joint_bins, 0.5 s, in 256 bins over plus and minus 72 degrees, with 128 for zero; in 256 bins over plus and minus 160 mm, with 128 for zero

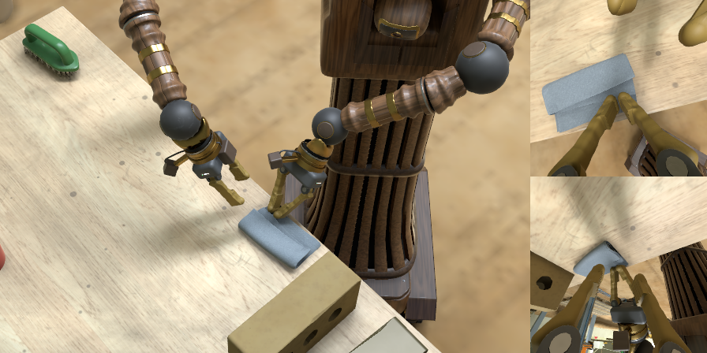R joints 120 65 43 98 -52 -56 -70, 460 -322 95, 5 47 -88, -99 11 0, 44. L joints 94 -18 59 75 -120 -38 71, 460 -242 20, 42 -45 -79, -73 -68 0, 2. Torso joints 460. Camera 1375 -229 1422, -58 -2 -82, -5 100 1

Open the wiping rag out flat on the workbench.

128 128 128 128 128 128 128 113 135 132 130 129 139 129 119 12 128
